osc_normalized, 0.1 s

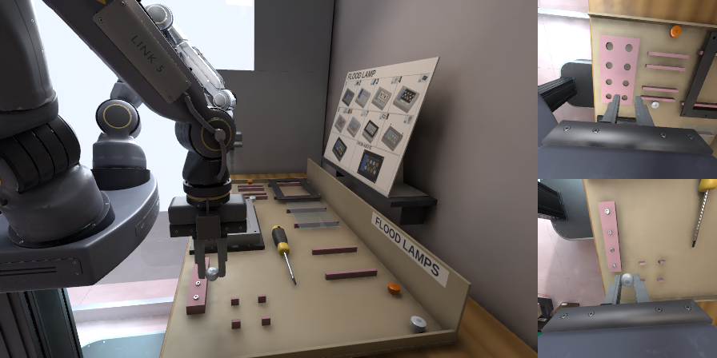R 341 -284 91, 0 -1 -100, 100 2 0, 21. L 367 252 119, 0 0 -100, 100 0 0, 26. Base. Camera 369 -672 365, 15 94 -30, 99 -15 2

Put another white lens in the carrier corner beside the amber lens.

[0.000, 0.150, -0.005, 0.000, 0.000, 0.000, 0.68, 0.000, 0.000, 0.000, 0.000, 0.000, 0.000, 0.52, 0.000, 0.000, 0.000]
